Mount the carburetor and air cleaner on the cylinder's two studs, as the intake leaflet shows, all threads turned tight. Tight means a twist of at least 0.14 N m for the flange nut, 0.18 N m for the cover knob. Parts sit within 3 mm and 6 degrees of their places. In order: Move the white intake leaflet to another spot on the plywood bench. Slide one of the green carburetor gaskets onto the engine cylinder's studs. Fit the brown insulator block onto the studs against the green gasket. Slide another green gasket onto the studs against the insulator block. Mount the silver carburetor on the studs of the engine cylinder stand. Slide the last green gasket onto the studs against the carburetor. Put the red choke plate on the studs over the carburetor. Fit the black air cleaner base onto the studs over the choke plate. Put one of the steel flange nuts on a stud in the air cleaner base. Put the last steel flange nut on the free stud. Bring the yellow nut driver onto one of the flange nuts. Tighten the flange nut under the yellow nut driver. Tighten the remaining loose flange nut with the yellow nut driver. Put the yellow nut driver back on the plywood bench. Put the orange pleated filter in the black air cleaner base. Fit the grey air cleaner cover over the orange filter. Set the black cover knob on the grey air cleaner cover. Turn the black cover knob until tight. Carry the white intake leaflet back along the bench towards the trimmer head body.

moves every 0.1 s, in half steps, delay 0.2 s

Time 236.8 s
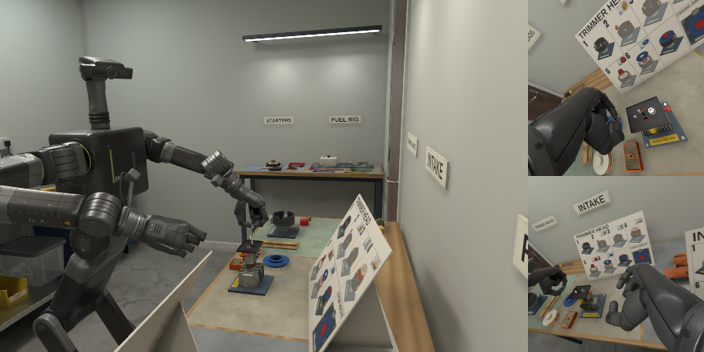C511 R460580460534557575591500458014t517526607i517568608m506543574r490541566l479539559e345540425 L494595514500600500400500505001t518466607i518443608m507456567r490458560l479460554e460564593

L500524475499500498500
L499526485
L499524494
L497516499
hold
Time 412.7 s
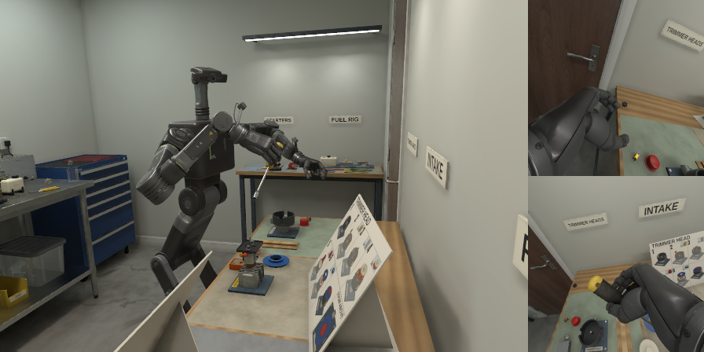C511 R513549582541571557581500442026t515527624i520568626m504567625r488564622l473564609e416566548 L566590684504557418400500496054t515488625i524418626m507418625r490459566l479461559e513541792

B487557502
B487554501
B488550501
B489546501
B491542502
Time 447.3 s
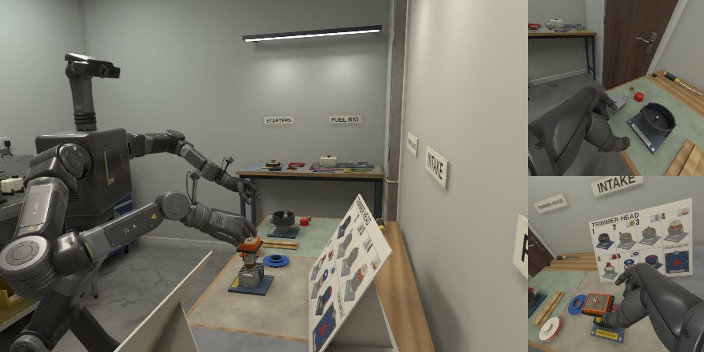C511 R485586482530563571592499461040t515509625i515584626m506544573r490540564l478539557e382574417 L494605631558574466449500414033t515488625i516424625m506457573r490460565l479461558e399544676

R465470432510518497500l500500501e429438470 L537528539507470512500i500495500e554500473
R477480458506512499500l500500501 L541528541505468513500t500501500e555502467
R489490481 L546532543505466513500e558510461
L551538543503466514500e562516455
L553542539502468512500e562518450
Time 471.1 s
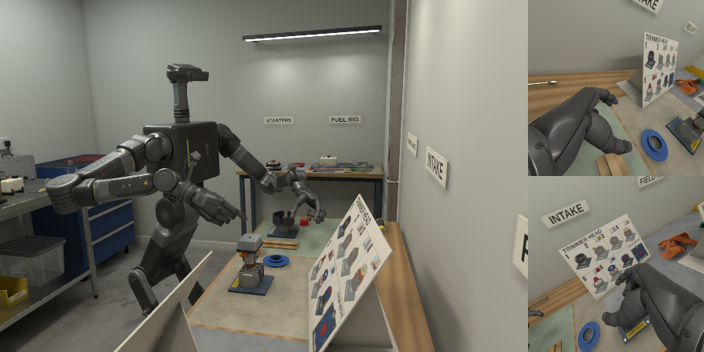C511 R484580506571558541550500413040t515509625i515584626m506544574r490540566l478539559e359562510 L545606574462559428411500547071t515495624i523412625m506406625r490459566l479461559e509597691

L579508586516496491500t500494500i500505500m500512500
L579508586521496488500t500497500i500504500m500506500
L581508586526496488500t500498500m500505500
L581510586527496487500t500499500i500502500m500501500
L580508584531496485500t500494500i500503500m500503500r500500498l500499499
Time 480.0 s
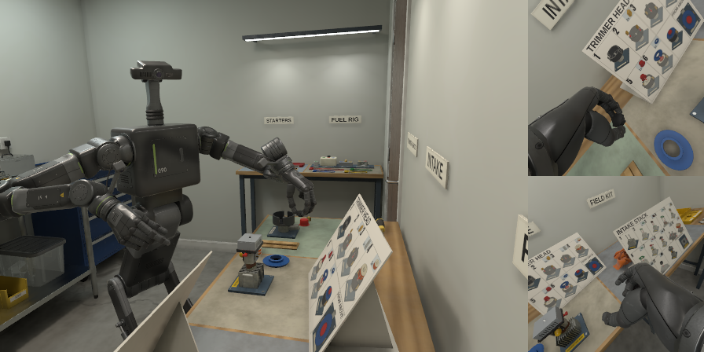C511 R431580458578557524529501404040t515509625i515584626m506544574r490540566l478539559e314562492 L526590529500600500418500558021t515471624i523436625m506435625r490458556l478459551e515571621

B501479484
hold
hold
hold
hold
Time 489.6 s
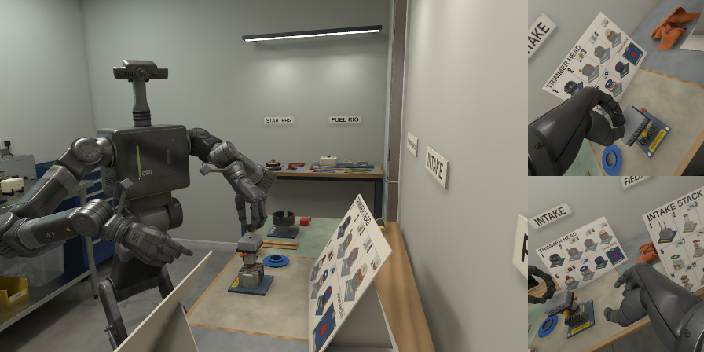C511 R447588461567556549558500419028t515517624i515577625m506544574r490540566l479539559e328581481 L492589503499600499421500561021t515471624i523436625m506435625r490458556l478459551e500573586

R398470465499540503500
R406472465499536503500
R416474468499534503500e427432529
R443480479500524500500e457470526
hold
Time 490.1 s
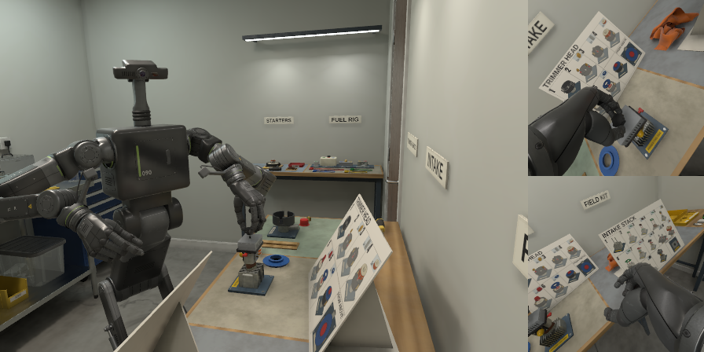C511 R425581452578558525531500405028t515517624i515577625m506544574r490540566l479539559e305562487 L492590503499600499421500561021t515471624i523436625m506435625r490458556l478459551e500574586

hold
R501498502
hold
hold
L499498503
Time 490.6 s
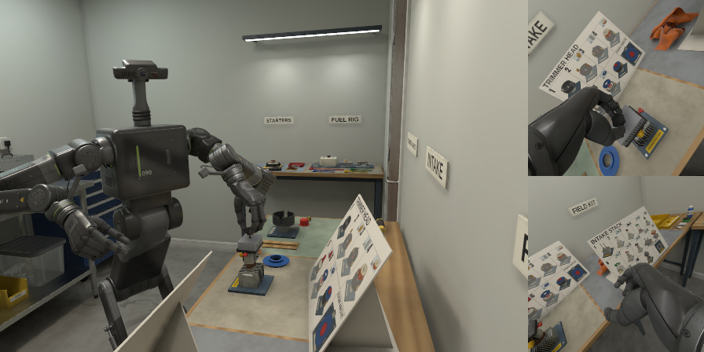C511 R421580450579557521526500403028t515517624i515577625m506544574r490540566l479539559e302562489 L492590503499600499421500561021t515471624i523436625m506435625r490458556l478459551e500574586

hold
hold
R501498502 L502500504
hold
L500498504
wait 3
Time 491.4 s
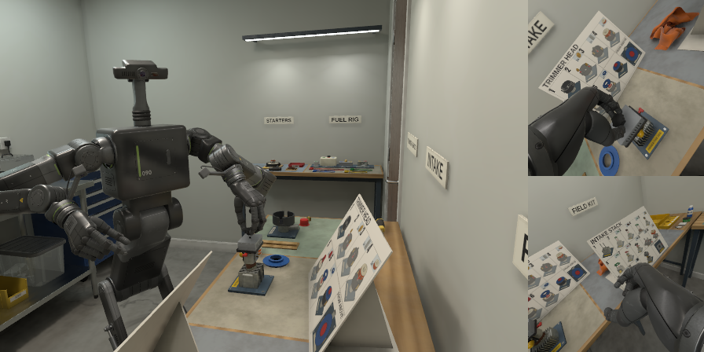C511 R421580450579557521526500403028t515517624i515577625m506544574r490540566l479539559e302562489 L492591503499600499421500561021t515471624i523436625m506435625r490458556l478459551e500574587

L502500504499500503500
Lt500485496i499507498m501509496
L505504504
L502506504498500501500
L501508502
L499506503
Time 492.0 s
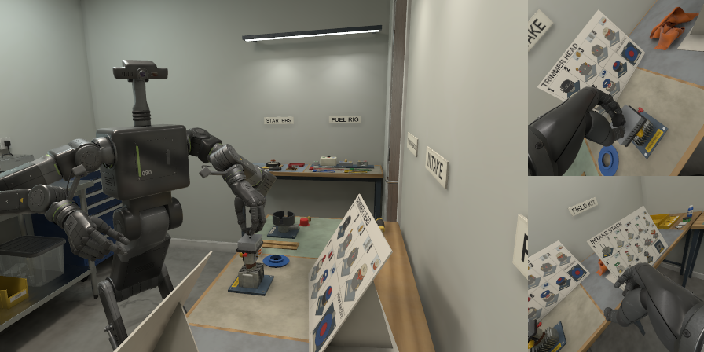C511 R421580450579557521526500403028t515517624i515577625m506544574r490540566l479539559e302562489 L492591503498600498421499561021t514472624i523436625m507435625r490458556l478459551e500574587

L499506503t502483495
L499506503
L499506503
L502504504
L499498503
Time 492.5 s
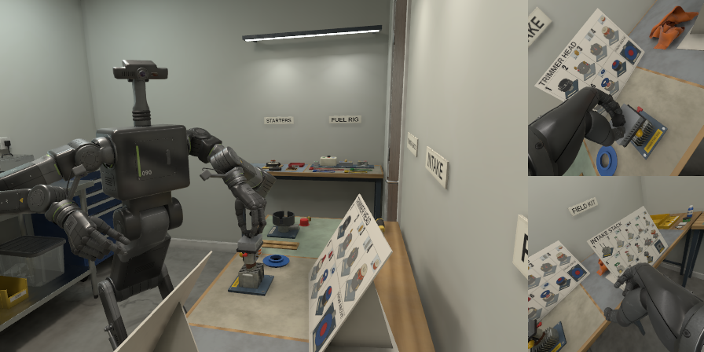C511 R421580450579557521526500403028t515517624i515577625m506544574r490540566l479539559e302562489 L492593503497600498421499561021t514472624i523436625m507435625r490458556l478459551e500575588

hold
L501498502
hold
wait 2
L502498504499544498500
L500498504499588498500
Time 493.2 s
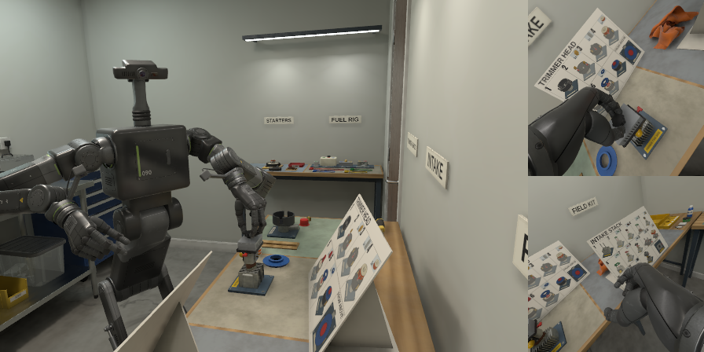C511 R421580450579557521526500403028t515517624i515577625m506544574r490540566l479539559e302562489 L492593503497600498421499561021t514472624i524436625m507435624r490458556l478459551e500575588

L501498506496618497500t503483495m499509497
L501498506495620498500
L502498504495622498500
L502498504497622499500
L501498502497624499500
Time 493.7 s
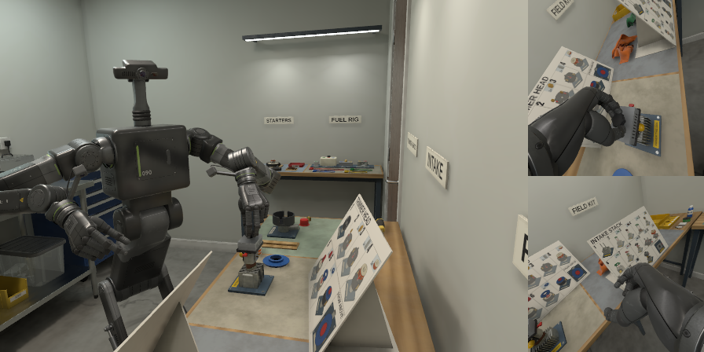C511 R421580450579557521526500403028t515517624i515577625m506544574r490540566l479539559e302562489 L492593503498600499482501598021t516471624i524435625m506435625r490458556l478459551e506573600

L501498502495624498500
L501498502495624498500
L501498502495622498500t500484496
L501498502496622497500
L498498501496616497500t499488497i499506499m500507498e460430401
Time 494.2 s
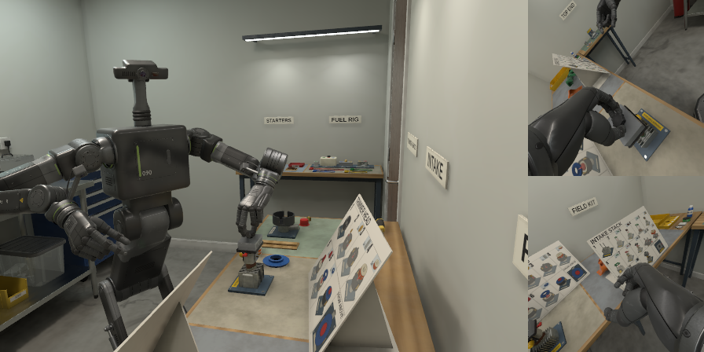C511 R421580450579557521525500403028t515517624i515577625m506544574r490540566l479539559e302562489 L493593503498600499573503569021t517471624i523435625m506435625r490457556l478459551e504567589

L498498501497578499500t500496499i500502499m500502499
L498498501t500500499i500499500m500499500
Lt500500499i500498500m500498500
L497498504499498498500t499500499i500497500m500497500
L499498503499496498500t500501500i500497500m500497500
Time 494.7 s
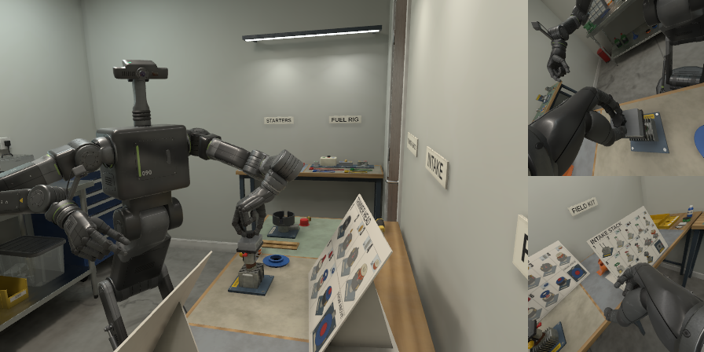C511 R421580450579557521526501403028t515517624i515577625m506544574r490540566l479539559e302562489 L493593503497600498599503512024t517474624i524435625m506435625r490457556l478459551e499557575

L499500503500488500500t499503500i500495500m500495500r500501501l500501501
L501500502502450499500t499503500r500503503l500501504
L502500504503408501500t498503500i500497500r500502506l500501503e543542586
L503498505502380504500l501501506
L501496506502374504500t499500500r500500503l501501504
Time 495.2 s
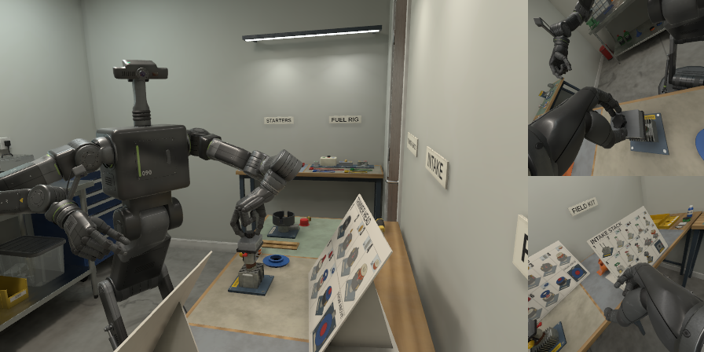C511 R421580450579557521525501403028t515517624i515577625m506544574r490540566l479539559e302562489 L492593502499600499592502539034t516478624i524429625m506429625r490460559l478460554e503562583

L498496505502378504500r500500502l501501504
L496498502501382502500r500500502
L498498501502384504500r500500502e507518537
L498498501502384504500r500500502l500500501
L501498502502382504500r500500502
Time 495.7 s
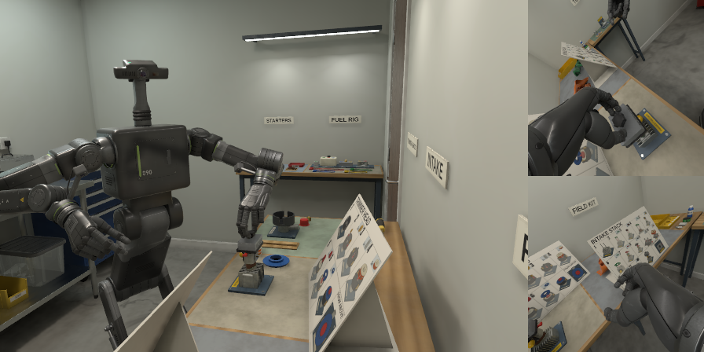C511 R421580450579557521526500403028t515517624i515577625m506544574r490540566l479539559e302562489 L493593503498600499528502596034t515478624i524429625m506429625r490460564l479461559e509568601

L501498502501376502500
L501498502501374502500
L501498502504372503500
L501498502504372503500t500496500i500505500m500504500e450500404
L499498503506372503500e456466403
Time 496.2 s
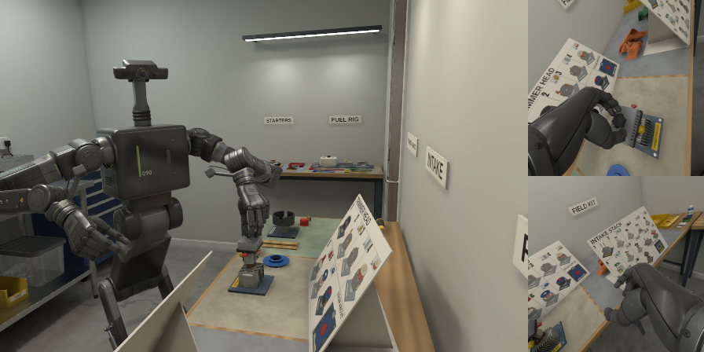C511 R421580450579557521526500403028t515517624i515577625m506544574r490540566l479539559e302562489 L492593503497600497429500570034t515478624i524429625m506429625r490460566l478461560e504571591

L500498504504402500500t500496500i500505500m500504500e474450428
L502496504504446498500t500496500i500502500m500501500e494448460
Li500499500m501500500
L501498506501500502500t500498500i500502500m500501500e506482499
L502498504500530500500t501494499i500504499m500504499r500499498l501500498e524476523
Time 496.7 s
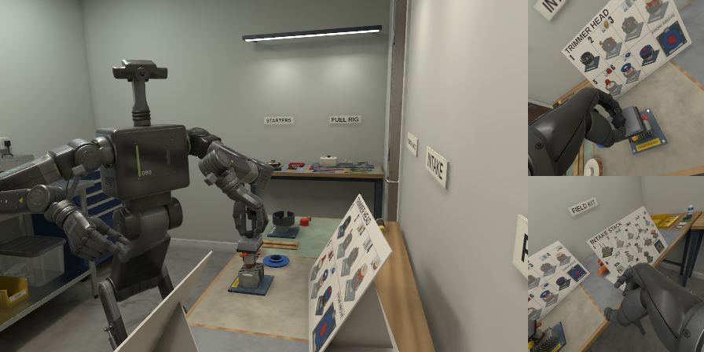C511 R421580450579557521525501403028t515517624i515577625m506544574r490540566l479539559e302562489 L492593502498600498401498513026t515474624i524434625m506432625r490460566l478461560e499563578

L501498502497574499500t501492498i499505499r500500497
L499498503497610499500i499505499m500504499l501500497
L499498503497626499500t500491498i499505499m500504499r500500497
L499498503496628497500t500490498i500507499m500505499r500500497l501500497
L499498503496624497500t500489497i499508498m500505498
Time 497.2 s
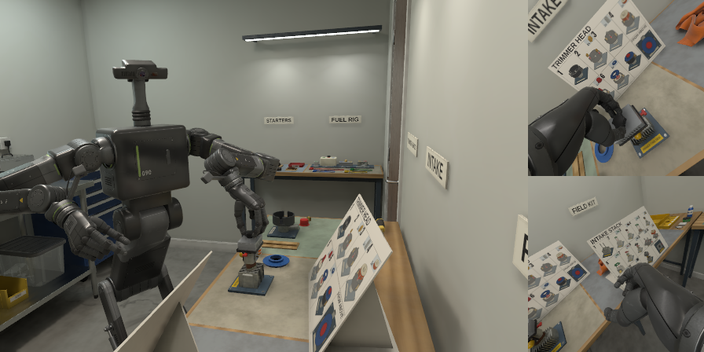C511 R421580450579557521526500403028t515517624i515577625m506544574r490540566l479539559e302562489 L492593503497600498418499558023t516472624i523434625m506434625r490460563l479461557e508560591

L499498503495618498500t500486496i499509497m500506497r500500497l500500498
L499498503496614500500t501485496i499510497m500507497l500500498e515484535
L497498504496608500500r500499497l500500498e512468514
L499496503496604497500l500499498
L499496503496602497500
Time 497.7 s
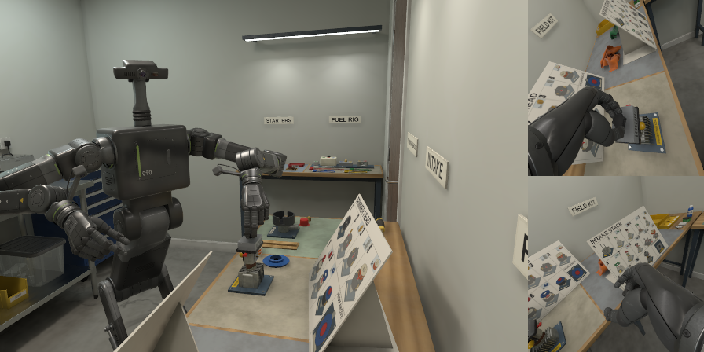C511 R421580450579557521525500403028t515517624i515577625m506544574r490540566l479539559e302562489 L493593503498600499502501600021t514471624i524435625m506434625r490460559l479461554e513557603

L499496503496608497500
L497498504497614499500r499499499l500499499
L497498504496622500500
L499496503495626498500e445472387
L498496505495602498500r500498499l500499499
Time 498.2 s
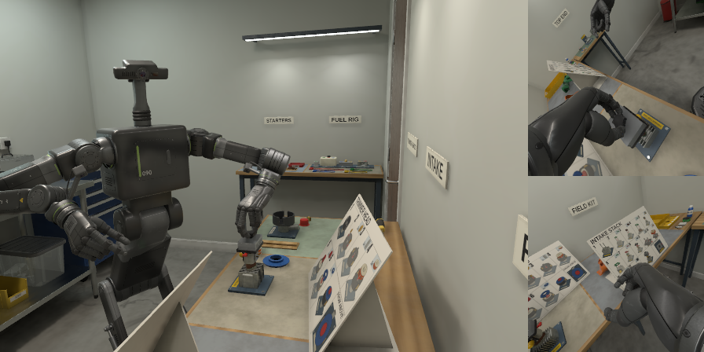C511 R421580450579557521525501403028t515517624i515577625m506544574r490540566l479539559e302562489 L493593503498600499578502563021t515471624i524435625m506434625r490459557l478459552e508556589

L498496505497560499500
hold
hold
hold
Lt502488497i499507498m500504499
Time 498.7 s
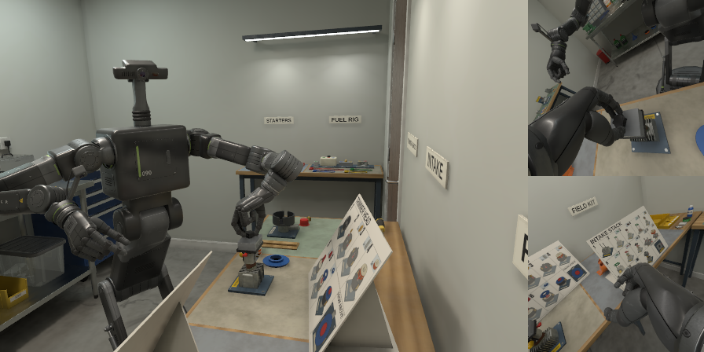C511 R421580450579557521526501403028t515517624i515577625m506544574r490540566l479539559e302562489 L492593502496600498599504511021t515471624i524436625m506435625r490457556l478458551e501552576

L500498504501498497500t501496499i500502499m500502499
L500498504501496497500t500501500i500499500m500499500
Lt500501500i500499500
L502498504500494500500t500501500i500498500m500498500
L502500504500488500500t501502500i500497500m500497500
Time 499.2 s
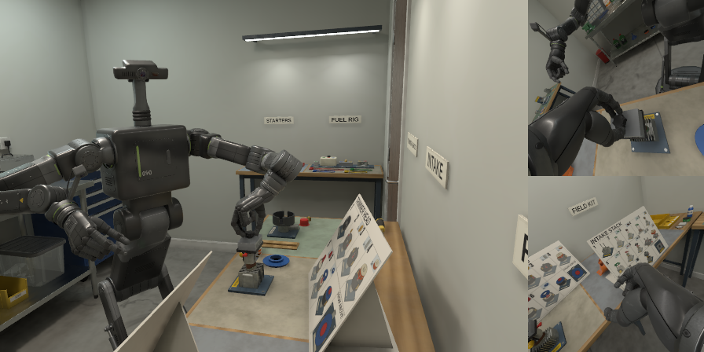C511 R421580450579557521526500403028t515517624i515577625m506544574r490540566l479539559e302562489 L492593503497600498599503512025t514474624i524435625m506434625r490457556l478458551e501552577

L502500504500450500500t501504500i500494500m500495500r500501501l500501501
L502500504503410501500t501505500r500501502e550520591
L501498506502382504500t501503500r500502506l501502505
L501496506502378504500t500501500r500501504l501501504
L497496504499384503500r500501507l501501506
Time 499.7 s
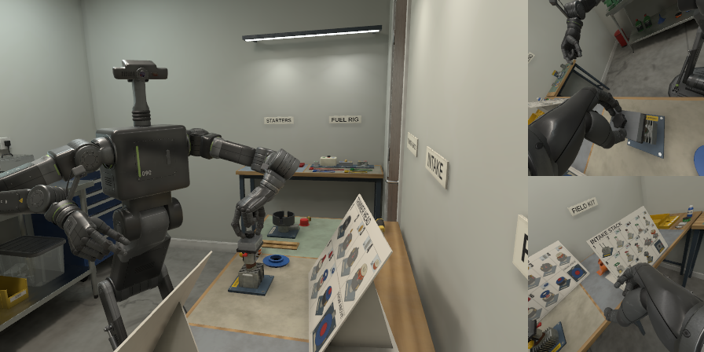C511 R421580450579557521526500403028t515517624i515577625m506544574r490540566l479539559e302562489 L493593503498600499582502556035t515478624i524429625m506429625r490458558l478459552e508555590

L496496502501392502500
L496498500501398502500r500501504l500501504
L498498501502398504500l500500502e506496519
L501498502500398504500i499500500
L502498504502392504500
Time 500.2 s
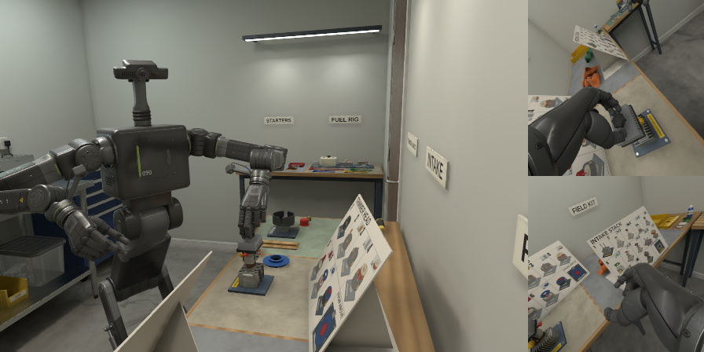C511 R421580450579557521526500403028t515517624i515577625m506544574r490540566l479539559e302562489 L492593503498600499509501600035t515479624i524428625m506428625r490460565l478461559e514554603

L501498502501384502500
L500496500503378501500
L500496500503374501500t500498500i500502500m500501500e463498408
L501496502504374503500t500495500i500505500m500504500
L501498502504374503500t500495500e448486401
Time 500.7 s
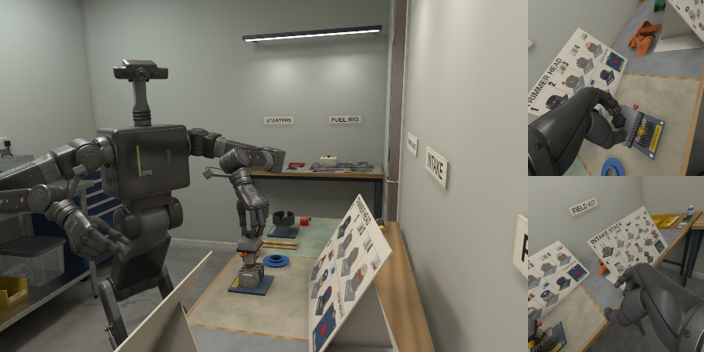C511 R421580450579557521525500403028t515517624i515577625m506544574r490540566l479539559e302562489 L492593503497600498426499567035t515478624i523429625m506428625r490460566l478461560e509556592

L500498504504410503500t500495500i500505500m500504500e461478428
Lt500496500i500504500m500504500e482470462
Lt500499500i500501500m500501500e499474489
L501498506500504500500t501495499i500503499m500502499r500500499l501500499
L501498506499538498500t501489497i499505498m500505498r500500497l501500497e520486528
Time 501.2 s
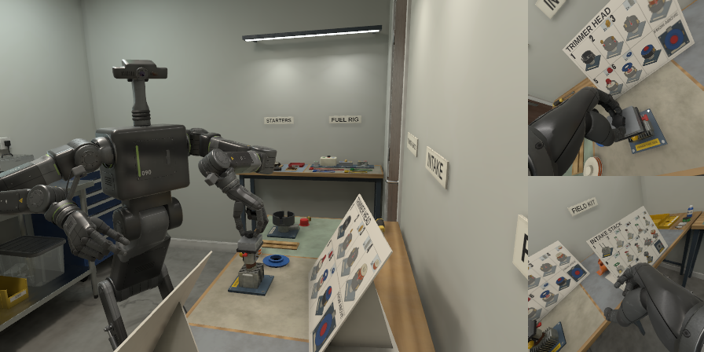C511 R421580450579557521525501403028t515517624i515577625m506544574r490540566l479539559e302562489 L492593502497600497401498513024t515472624i524434626m506433625r490460566l478461560e503551579

L500498504499582498500t501484495i499508497m499507497
L500498504499616498500r500500497
L500498504496628497500t499485496i499509498m500507498r500500497l500500498
L502498504496626497500l501500498
L503496505495620498500r500500497l501499498
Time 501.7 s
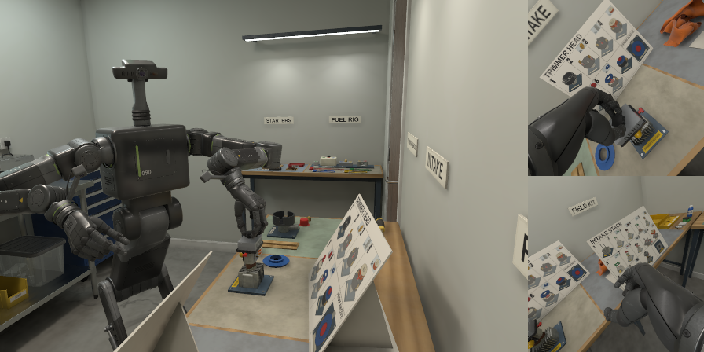C511 R421580450579557521526500403028t515517624i515577625m506544574r490540566l479539559e302562489 L492593503497600499428499569019t517469624i524436624m506435624r490460562l479461556e510550593

L504498503495614498500t497487496m500507498r500500497l500499498
L504498503495606498500
L503498501495598498500r500499498l500500498
L503498501496598497500
L504498500495598498500i499506498r500499498l500499498
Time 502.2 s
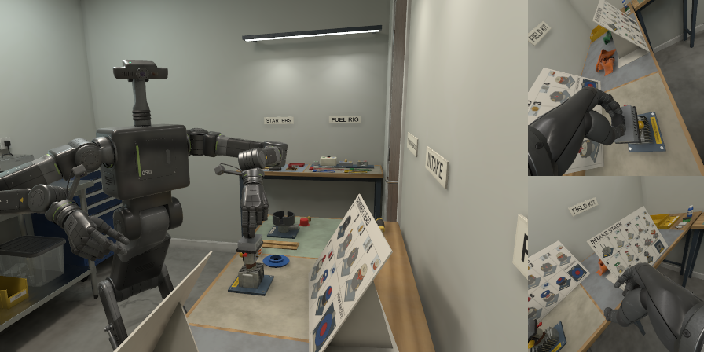C511 R421580450579557521526500403028t515517624i515577625m506544574r490540566l479539559e302562489 L492593503498600499508501600018t517469624i524437625m506434625r490460558l479460553e514551604

L504498500495602498500
L504498500496608500500
L502498499496616497500t497487496r499498499l500499499
L502498499496622497500
L499496498496616500500t497491497i499504499m500505498r500499500e441468389
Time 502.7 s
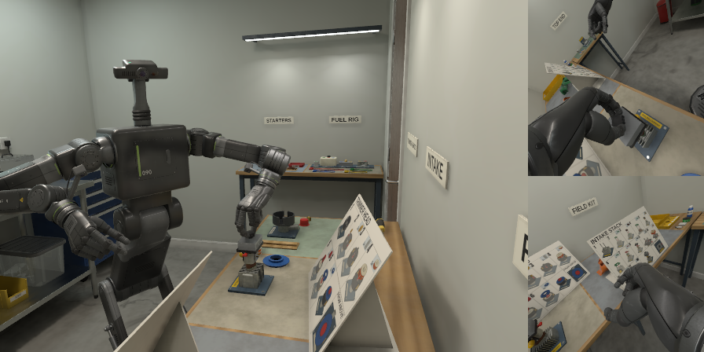C511 R421580450579557521525500403028t515517624i515577625m506544574r490540566l479539559e302562489 L492593503498600499579502561018t517469624i524437625m506434625r490459556l478458551e509554592

L499496498496576502500t499497500i500501500m500502500r500501501l500501500
Lt500501500i500499500m500499500r501501500
Li500498500m500498500r500501500
L498498501t499501500i500498500m500497500
L498498501500496500500t499502500i500497500m500497500
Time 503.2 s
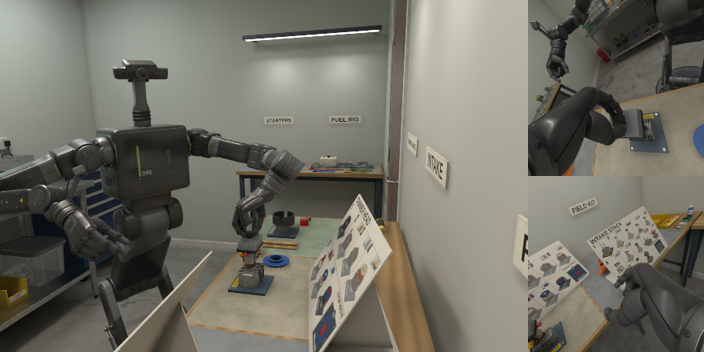C511 R421580450579557521526500403028t515517624i515577625m506544574r490540566l479539559e302562489 L493593503497600498599503512021t518471624i524436625m506433625r491459556l478459551e502550577

L498498501500486500500t498506500i500494500m500496500r500501502l501500501
L500500500500446500500t497507500r500501506l501501503
L501500502501406502500t496507500r500500505l501502504e553514596
L501498506502384504500t498504500r500500503l500501505
L500496509502384504500t499501500r500500502l500501504
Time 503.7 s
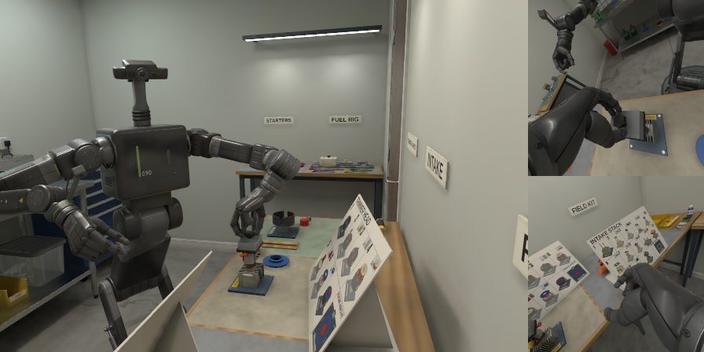C511 R421580450579557521525501403028t515517624i515577625m506544574r490540566l479539559e302562489 L492594502498600498591502541034t516478624i524429625m506429625r490460561l479460554e507552586

L498496505502392504500t500499500r500500502
L498498501499398503500l501501502
L497498499499404503500r500500502l501500502
L498498501501404502500r500500502e505498518
L499496503502404504500r500500502
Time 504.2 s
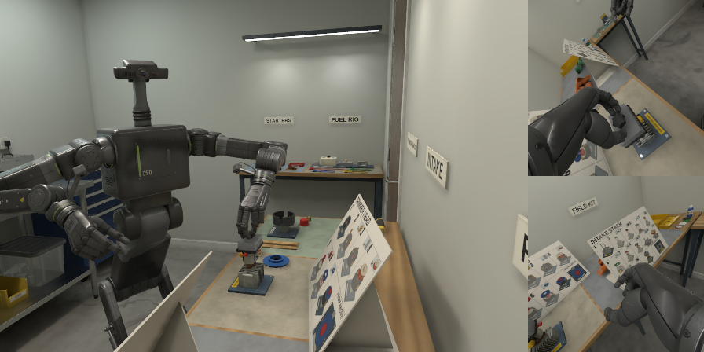C511 R421580450579557521526500403028t515517624i515577625m506544574r490540566l479539559e302562489 L492593503498600498527502596034t515478624i524429625m506429625r490460563l479461558e514549603

L502498504502398504500r500500502l500500501
L502498504502392504500
L501498502502384504500
L500498500504378503500
L501498502504374503500t500495500i500504500m500505500
